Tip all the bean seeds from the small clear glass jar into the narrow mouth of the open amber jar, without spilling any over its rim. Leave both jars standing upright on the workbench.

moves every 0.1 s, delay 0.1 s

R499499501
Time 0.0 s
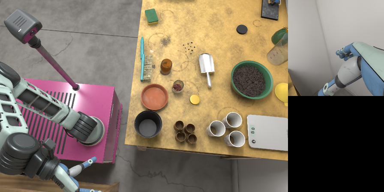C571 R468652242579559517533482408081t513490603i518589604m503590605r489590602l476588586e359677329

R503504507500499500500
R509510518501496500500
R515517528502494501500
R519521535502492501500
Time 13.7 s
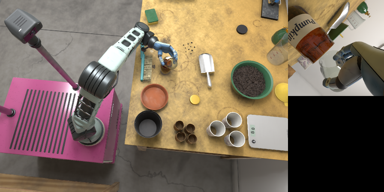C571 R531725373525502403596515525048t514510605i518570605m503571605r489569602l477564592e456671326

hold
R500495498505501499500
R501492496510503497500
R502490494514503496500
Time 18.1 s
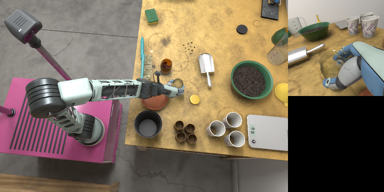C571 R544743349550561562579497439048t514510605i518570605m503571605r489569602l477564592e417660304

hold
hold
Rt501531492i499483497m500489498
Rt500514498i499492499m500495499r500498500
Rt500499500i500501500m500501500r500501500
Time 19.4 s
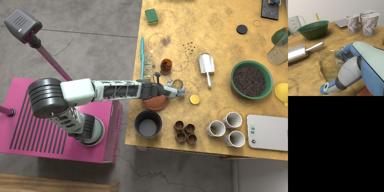C571 R544745349550561562579497439071t513497604i518581605m503581605r489580602l477578590e419660304

R498492499t500492499i500508499m500509500r501509500l500508496
R496483497
R493473494l500504498
R489467491
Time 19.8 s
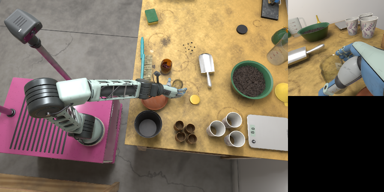C571 R543739347550561562579497439081t513490603i518588604m503589606r490589602l477586586e412660305

R488469491
R490477492
R491482494
R491483494
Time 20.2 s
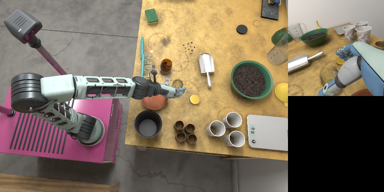C571 R539729344550561562579497439081t513490603i518589604m503589605r490589602l477586586e402661309

R491484494e478507527
R489481492e477509529
R483474488e470513535
R478470485e467516535
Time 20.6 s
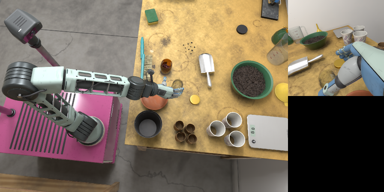C571 R535721341550561562579497439081t513490603i518589604m503589605r490589602l477586586e391664321

R479473485l500501500e472514528
R484481489e482510518
R491490495l500501499e491505508
Re498501502
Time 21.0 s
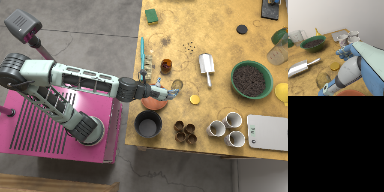C571 R527712335550561562579497439081t513490603i518589604m503589605r490589602l477587586e380669332

hold
hold
hold
hold
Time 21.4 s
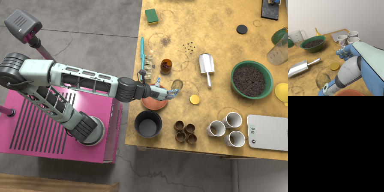C571 R527711335550561562579497439081t513490603i518589604m503589605r490589602l477585587e379670333

hold
hold
hold
hold
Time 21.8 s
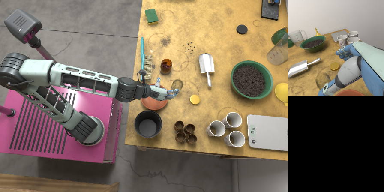C571 R527711335550561562579497439081t513490603i518589604m503589605r490589602l477585587e379670333

hold
hold
hold
hold
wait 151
done
